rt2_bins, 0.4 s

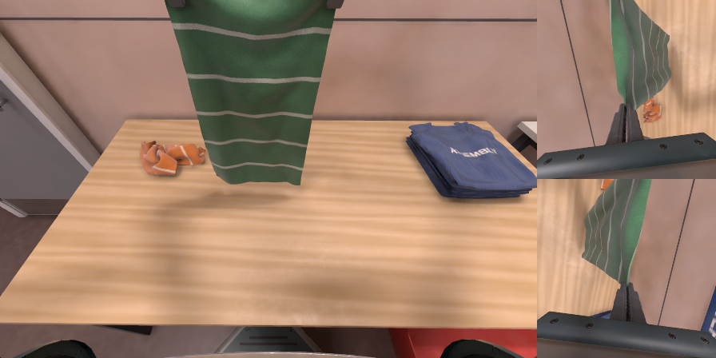R 589 -110 1353, 57 0 -82, 82 0 57, 3. L 591 151 1355, 58 0 -82, -82 0 -58, 4. Base. Head 0 50. Camera 132 0 1434, 64 0 -77, 0 -100 0

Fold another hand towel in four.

0 137 127 120 128 128 128 252 137 128 119 128 128 128 255 128 128 128 128 128
